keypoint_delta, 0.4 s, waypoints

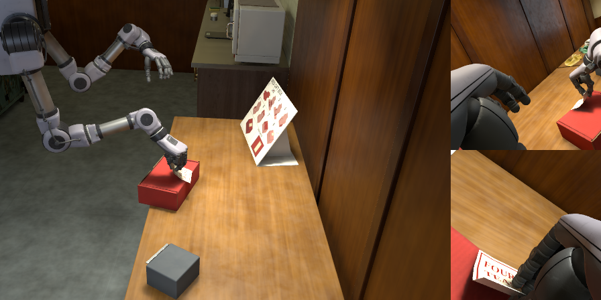R -133 851 1384, 5 100 -1, 98 -5 -20, 7, tips 15 22 124, 20 45 124, 5 43 123, -12 42 57, -28 39 52. L -267 645 1769, 13 88 -46, -72 40 57, 78, tips 15 0 125, 25 -93 125, 5 -93 125, -15 -93 122, -38 -93 107. Base. Camera 1763, 2 49 87, 100 -5 0

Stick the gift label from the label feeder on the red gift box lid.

R500498500505500499495500501t500504499i500498499m500499499r500500500l500501500 L500500500503498497497502503t500500500m500500500r500500500l500500500 B500500500
